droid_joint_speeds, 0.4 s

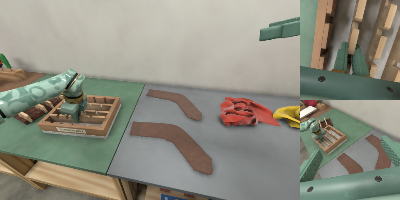R joints 26 107 13 120 -55 44 -27, 460 -273 977, 67 66 -35, 69 -72 -2, 110. L joints 92 37 -88 72 -146 112 81, 607 313 594, 6 26 -96, 99 -15 2, 10. Torso joints 277. Base. Head -3 38. Camera 173 -5 1025, 79 -4 -61, -5 -100 0

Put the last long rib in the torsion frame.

[-0.01, 0.01, 0.01, 0.00, 0.01, -0.01, 0.00, 0.00, -0.04, -0.01, 0.01, -0.03, 0.00, -0.04, 0.01, 1.00, 0.000, 0.000, 0.000, 0.000, 0.00, 0.00]
